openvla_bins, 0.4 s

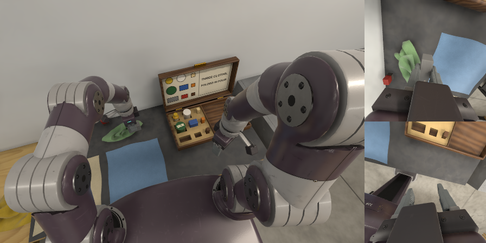R 146 88 633, 0 53 85, 72 -59 37, 61. L -237 19 834, -1 53 85, 37 79 -49, 27. Base. Head -14 57. Camera 836, 0 -54 -84

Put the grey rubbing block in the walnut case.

128 128 128 128 128 128 166 198 133 124 128 131 131 62 128 128 128 128 128
